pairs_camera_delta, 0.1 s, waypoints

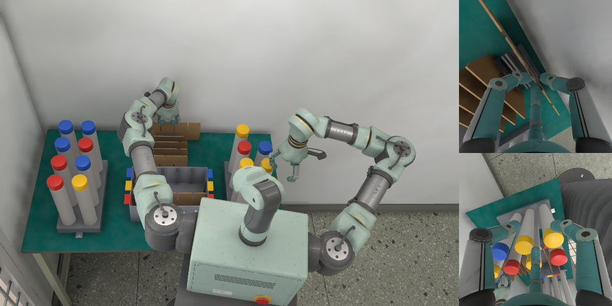R 190 53 1467, -12 59 80, -69 53 -49, 58, tips 0 -37 147, 32 18 147, -32 19 147. L -251 -136 1786, -13 37 92, -4 -93 37, 19, tips 0 18 146, 15 -8 146, -16 -9 147. Base. Camera 2264, 12 -59 -80

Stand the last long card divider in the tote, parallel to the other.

R: position x=+0 y=+0 z=+0 rotation rx=+0.0 ry=+0.3 rz=+0.4 grip=+1 thumb thumb_x=+0 thumb_y=+0 thumb_z=+0 index index_x=+0 index_y=+0 index_z=+0 middle middle_x=+1 middle_y=+0 middle_z=+0 | L: position x=-4 y=+17 z=+20 grip=+1 thumb thumb_x=+0 thumb_y=+1 thumb_z=+0 index index_x=+0 index_y=+0 index_z=+0 middle middle_x=+0 middle_y=+0 middle_z=-1 | base forward=+0 left=-1 turn_left=+0.0
